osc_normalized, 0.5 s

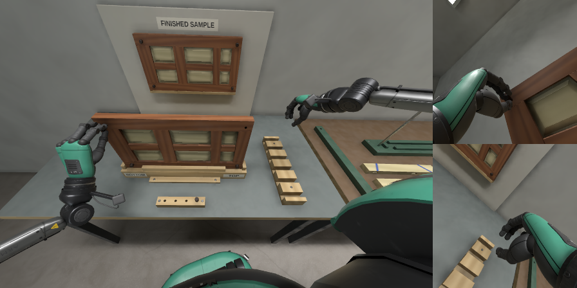R 465 -460 992, 18 -2 -98, 97 -14 18, 24, tips 15 27 125, 24 66 126, 6 66 126, -10 40 66, -21 39 59. L 527 185 1038, 95 -30 1, 1 0 -100, 7, tips 15 -34 124, 24 -57 126, 6 -57 125, -10 -42 58, -22 -41 52. Base. Head -18 41. Camera 122 -26 1326, 65 -23 -72, -31 -95 3

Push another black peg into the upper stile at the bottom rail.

[0.000, 0.000, 0.000, 0.000, 0.000, 0.000, 0.49, 0.000, 0.000, 0.000, 0.000, 0.000, 0.000, 0.000, 0.000, 0.000, 0.000, 0.000, 0.000, 0.000, 0.000, 0.000, 0.000, 0.000, 0.000, 0.000, 0.000, 0.000, 0.77, -0.007, 0.052, 0.011, 0.004, -0.036, 0.007, 0.000, -0.033, 0.009, 0.000, 0.000, 0.000, 0.000, 0.000, 0.000, 0.000, 0.000, 0.000, 0.000, 0.000]
